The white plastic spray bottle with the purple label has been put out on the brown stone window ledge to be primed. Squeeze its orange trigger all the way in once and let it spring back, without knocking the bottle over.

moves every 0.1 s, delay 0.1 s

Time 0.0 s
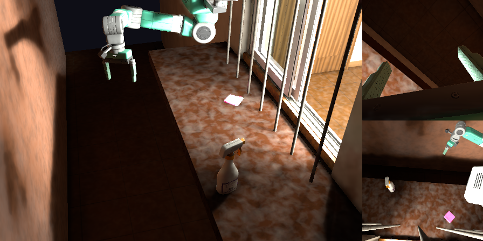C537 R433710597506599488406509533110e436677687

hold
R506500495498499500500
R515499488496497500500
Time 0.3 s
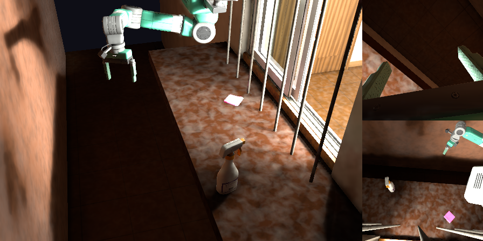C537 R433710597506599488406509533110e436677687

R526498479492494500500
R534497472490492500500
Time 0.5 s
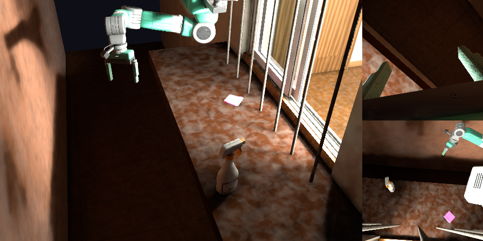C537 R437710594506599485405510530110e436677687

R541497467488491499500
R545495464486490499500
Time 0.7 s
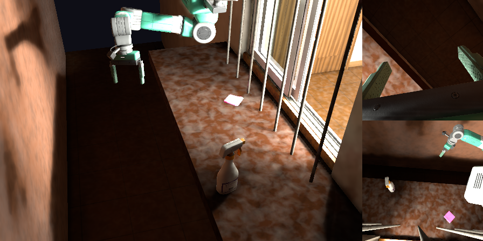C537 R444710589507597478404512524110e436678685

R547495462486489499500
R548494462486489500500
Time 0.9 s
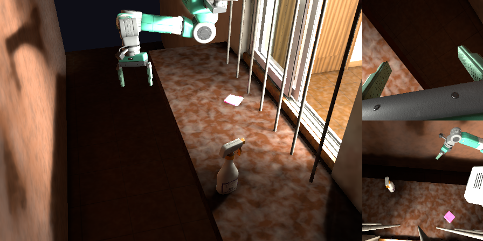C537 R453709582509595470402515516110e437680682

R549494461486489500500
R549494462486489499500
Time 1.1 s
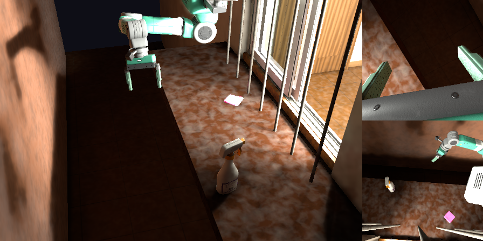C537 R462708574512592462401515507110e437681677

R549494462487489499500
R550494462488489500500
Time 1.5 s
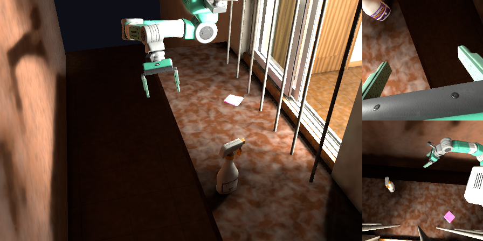C537 R482705560518585450402515490110e440684667

R548496463492489501500
R549496463493489502500
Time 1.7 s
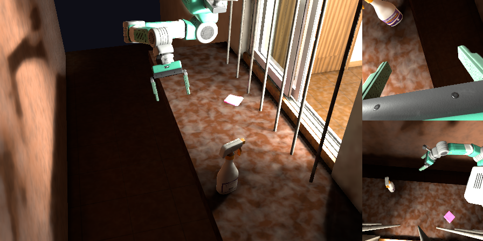C537 R491704553521582446403514483110e443684660

R549497463493489503500
R548498463494489503500
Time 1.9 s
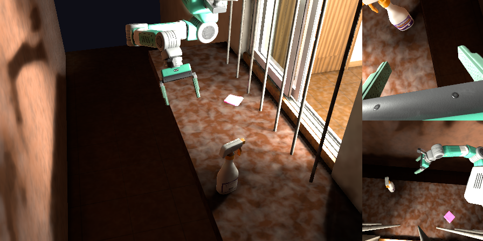C537 R498704547524580445404512476110e447684653

R548499463494488503500
R548500462495488504500
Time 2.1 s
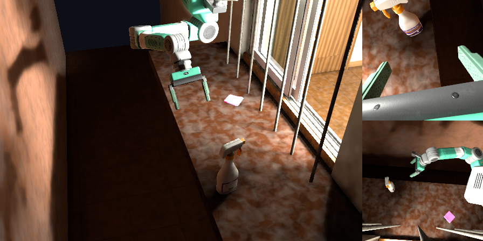C537 R510703539527578444406509467110e452683645

R544501465495490504500
R539502469496491503500
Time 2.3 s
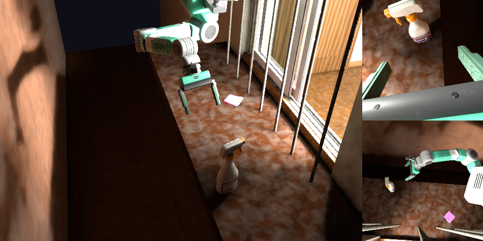C537 R519704532530577444409505459110e458683638

R530503475496492502500
R521503481497494502500
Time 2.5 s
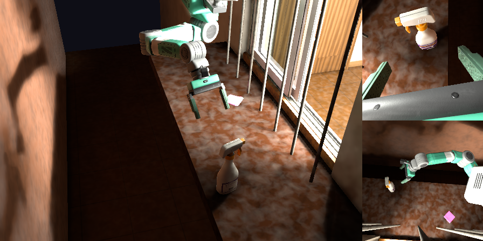C537 R526704527531577444411503455110e464683631

R513502488
R506501494499499501500
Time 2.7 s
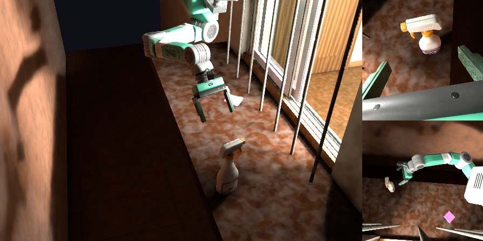C537 R531705523533576444413501450110e468684628

hold
hold
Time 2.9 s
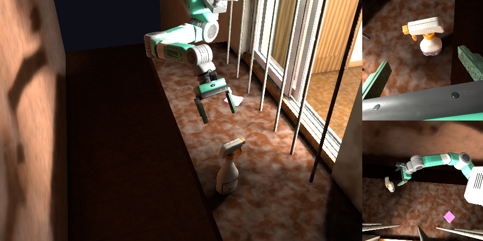C537 R532705522533576444414500450110e470684627

hold
R503510495497500498500
R506520489494501496500
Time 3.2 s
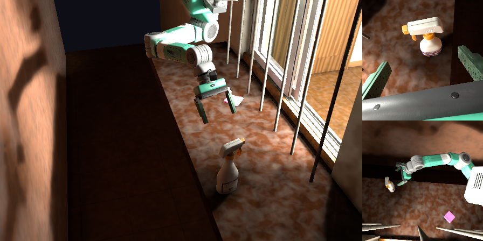C537 R532705522533576444414500450110e470684627

R509531483491501495500
R511533480490502495500
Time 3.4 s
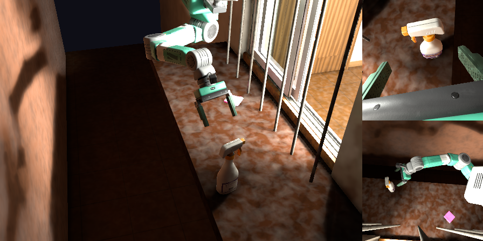C537 R533708520534573441413500450110e469687626

R510530482492501495500
R508523486494501496500
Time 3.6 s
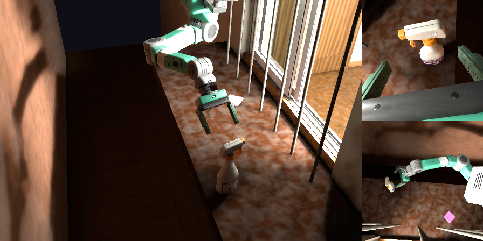C537 R535715516536568436413500451110e470692626

R504513491
hold
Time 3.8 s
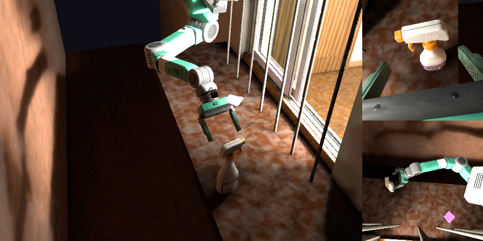C537 R536719513538564433413500451110e470697625

hold
hold
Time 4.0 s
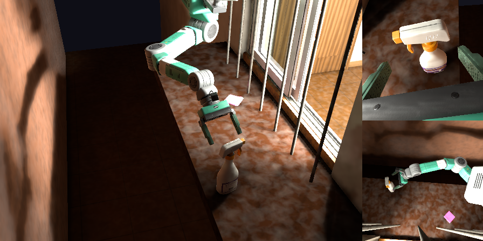C537 R537721512538563432413500452110e471698625

R503510495
R506521489
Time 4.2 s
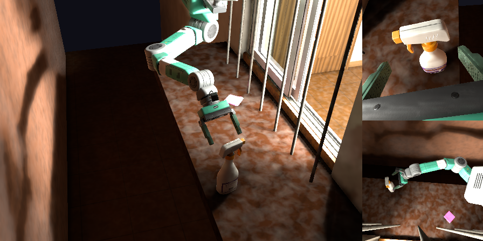C537 R537721512538563432412500452110e471698625

R511529481
R513528476499500500485
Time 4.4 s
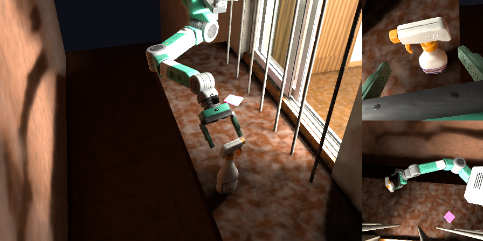C537 R538724510538563432413500451110e472700624

R514525475
R511520479500501500490
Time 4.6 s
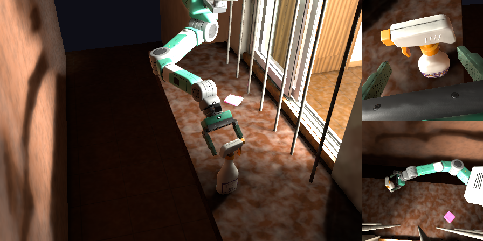C537 R541730506538563432413500451098e477702621

R507514485500501500500
R505509490
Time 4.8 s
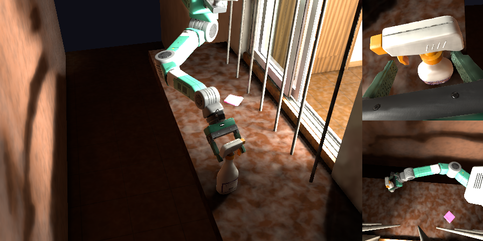C537 R543733502538563432413500451088e482704618

R503505495
hold
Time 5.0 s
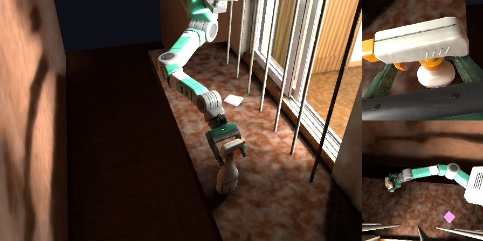C537 R544736499538563432412500452088e485705617

hold
R500500500500500500478
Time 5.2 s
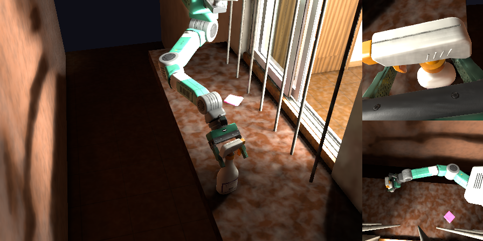C537 R544737499538563432412500452088e485705617

hold
hold
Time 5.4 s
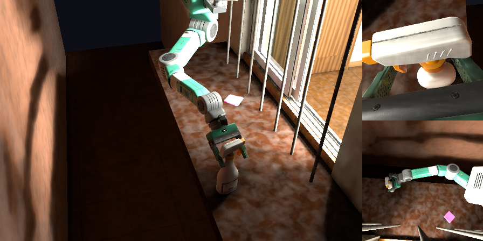C537 R544737499538563432412500452082e485705617

hold
R500499500500500500490
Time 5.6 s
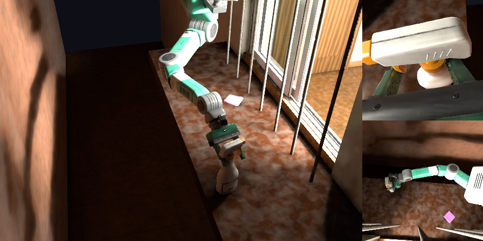C537 R544737499538563432412500452066e485705617

R498500499499500501500
R497500498499500502490
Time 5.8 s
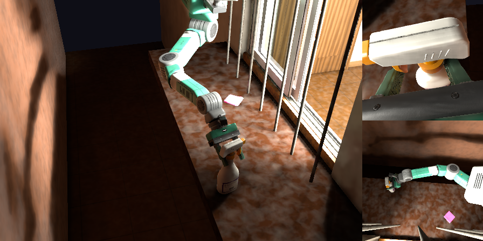C537 R544737499537563432412500452058e485705617

R495500498499500503490
R496500498499500503494
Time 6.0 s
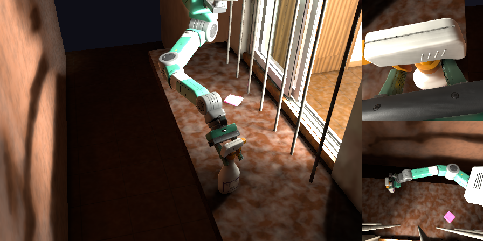C537 R544737498537563431412499452052e485705617

hold
hold
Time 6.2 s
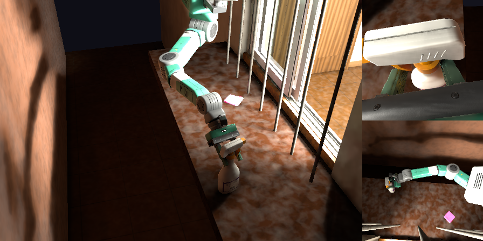C537 R543737498535563431413496452049e485705617

hold
R500499500500500500490
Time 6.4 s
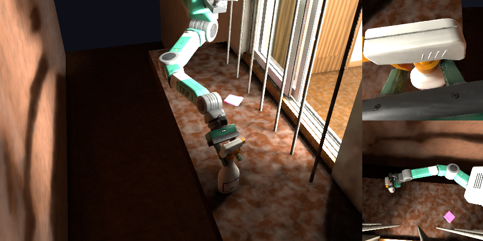C537 R543737498535563431413496452049e485705617

hold
R500499500
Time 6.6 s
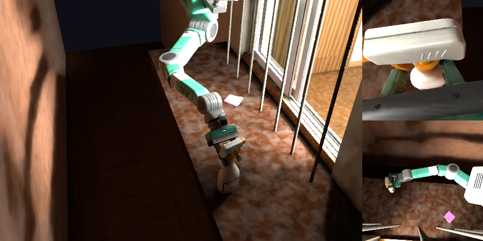C537 R543737498535563431413496452049e485705617

hold
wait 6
R502498501500500498510
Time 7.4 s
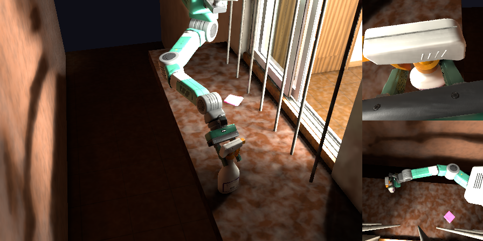C537 R543737498535563431413495452048e485704617

R504498502501500497522
R504498502502500497500
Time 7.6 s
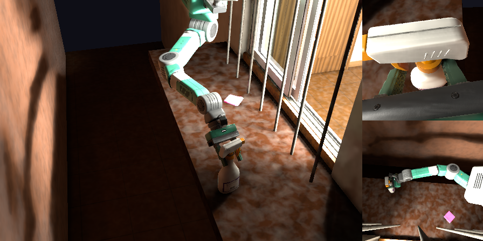C537 R543737498535563431413496452053e485705617

R504500502502500498521
R502500501501500498500
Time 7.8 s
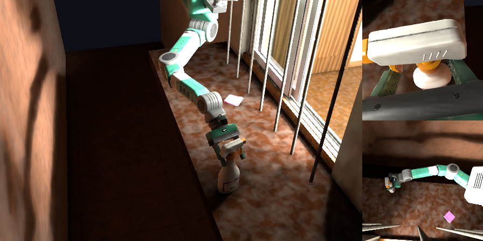C537 R544736498537563432412499452080e485705617

R501500501
hold
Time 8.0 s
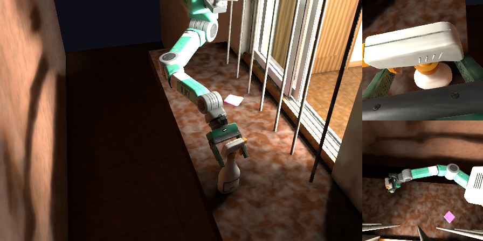C537 R544736499538563432412500452092e485705617

R500499501500500500518
R498496505
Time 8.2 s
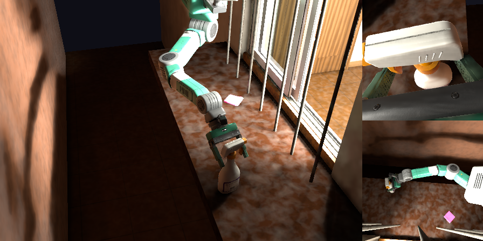C537 R544736499538563432412500452101e485705617

R494490511
R489483519
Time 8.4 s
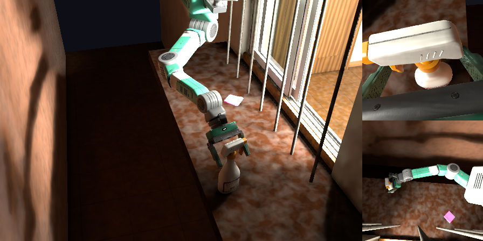C537 R544735500538563432412500452110e485705617

R486477525501500501500
R483471530505500503500
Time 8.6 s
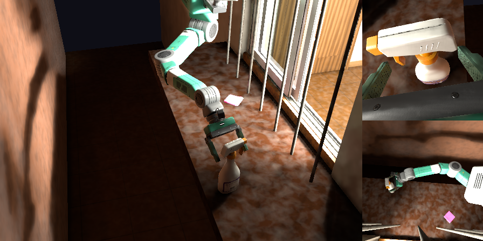C537 R542732504537563432412500452110e480703619

R482465533509500505500
R482458532512499506500
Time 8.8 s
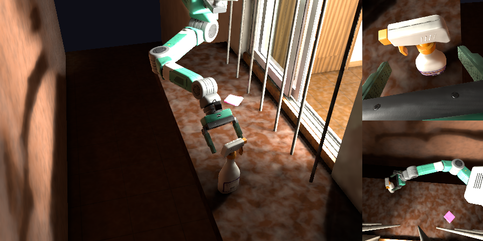C537 R538726510536566434412500452110e475700622

R485456528512499506500
R489459521510500505500
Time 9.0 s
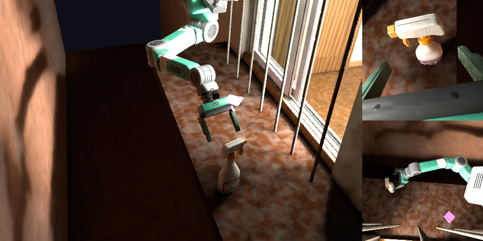C537 R535718516533572439412500452110e472693624

R492467515508500504500
R496480508
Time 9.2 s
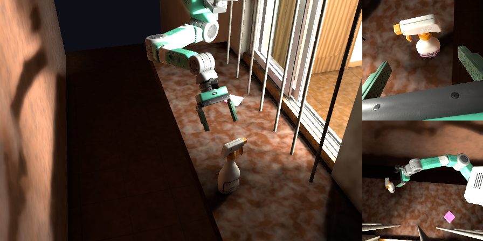C537 R533710520530577443412500452110e471687625

hold
R500499501
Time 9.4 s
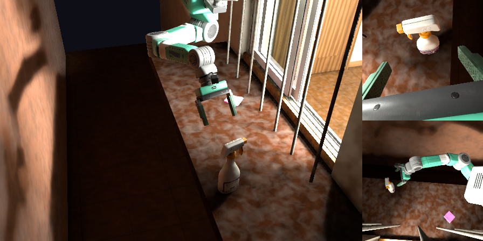C537 R532707521530578446412500452110e472683625

hold
hold
hold
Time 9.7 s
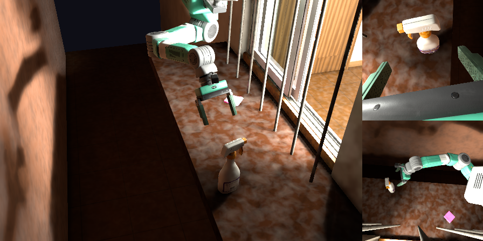C537 R532706521530579446412500452110e472683625

hold
R499501499
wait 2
